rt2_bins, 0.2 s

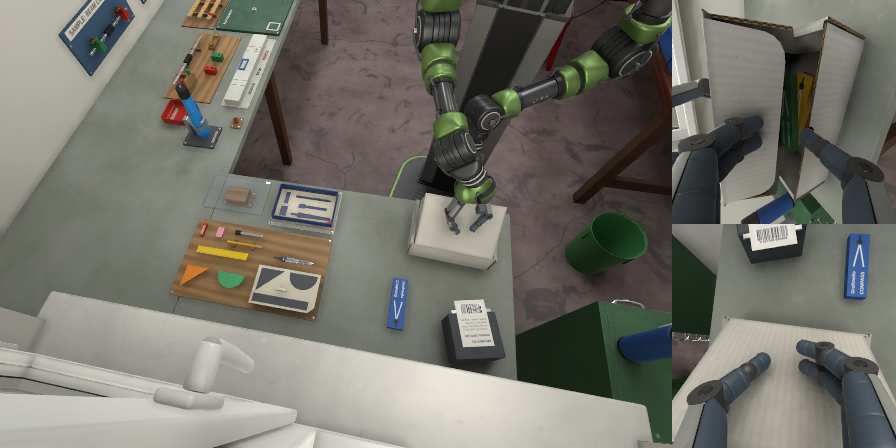R 514 49 140, 36 14 -92, 37 -93 0, 28, tips 0 -23 146, 12 21 147, -12 22 147. L 414 17 111, 83 14 -54, -54 -9 -84, 38, tips 0 25 146, 12 -30 146, -12 -30 146. Base. Camera 1027 -81 974, -42 -20 -89, -39 92 -3

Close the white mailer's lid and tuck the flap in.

0 125 128 125 128 128 128 205 128 128 128 128 128 128 128 127 128 125 128 120 128 128 127 171 128 128 128 128 127 128 128 128 128 128 128 128
